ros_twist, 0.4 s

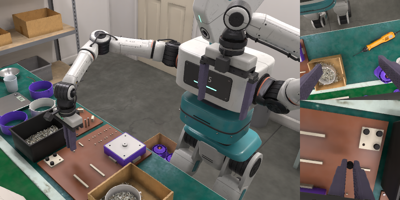R 523 -352 90, 1 -1 -100, 2 -100 1, 14. L 322 169 448, 0 0 -100, 0 100 0, 128. Base. Camera 997 519 928, -61 -57 -54, -69 72 3

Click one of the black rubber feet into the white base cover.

right_twist: {linear: {x: -0.223, y: 0.159, z: 0.012}, angular: {x: 0.00, y: 0.02, z: 0.00}}
right_gripper: {position: 0.000}
left_twist: {linear: {x: 0.000, y: 0.000, z: 0.000}, angular: {x: 0.00, y: 0.00, z: 0.00}}
left_gripper: {position: 0.128}
cmd_vel: {linear: {x: 0.000, y: 0.000}, angular: {z: 0.000}}
